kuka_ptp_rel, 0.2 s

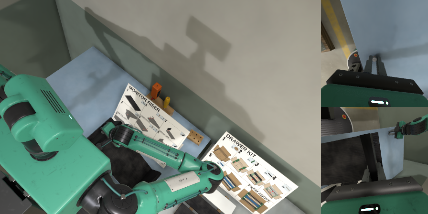R joints 65 29 -97 136 48 -61 -68, 303 51 270, 1 57 -82, 1 82 57, 16. L joints 26 79 -93 120 32 -44 136, 224 415 20, 1 -1 -100, 93 -35 1, 13. Torso joints 848. Base. Camera 14 -324 1378, 45 22 -86, 63 -77 14

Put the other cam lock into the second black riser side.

R: GRIP(0.0)
L: PTP_REL {A1 0.06, A2 -0.05, A3 0.02, A4 -0.16, A5 0.18, A6 0.06, A7 -0.17}
L: GRIP(0.0)
